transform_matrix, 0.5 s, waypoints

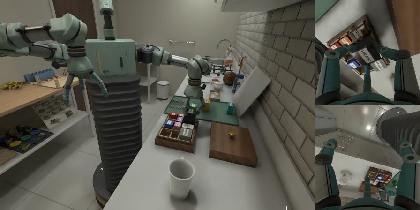R 422 -121 283, 0 0 -100, -70 71 0, 142, tips 0 -82 146, 71 41 146, -71 41 146. L 420 370 134, 0 1 -100, 56 83 1, 53, tips 0 32 146, 30 -19 146, -31 -19 146. Base. Camera 1082 -7 533, -86 25 -44, 27 96 1
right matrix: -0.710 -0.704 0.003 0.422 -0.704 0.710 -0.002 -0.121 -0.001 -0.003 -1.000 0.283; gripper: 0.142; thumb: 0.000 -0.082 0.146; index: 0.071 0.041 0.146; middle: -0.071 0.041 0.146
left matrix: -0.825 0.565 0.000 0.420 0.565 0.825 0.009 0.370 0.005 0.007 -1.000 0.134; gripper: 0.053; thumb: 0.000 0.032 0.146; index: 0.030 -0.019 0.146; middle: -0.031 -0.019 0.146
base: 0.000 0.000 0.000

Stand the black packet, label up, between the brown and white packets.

right matrix: -0.711 -0.703 0.005 0.423 -0.703 0.711 0.000 -0.122 -0.004 -0.003 -1.000 0.283
left matrix: -0.825 0.565 -0.004 0.420 0.565 0.825 0.006 0.370 0.007 0.002 -1.000 0.120; gripper: 0.038; thumb: 0.000 0.027 0.145; index: 0.014 -0.015 0.142; middle: -0.014 -0.014 0.141
base: 0.000 -0.001 0.000
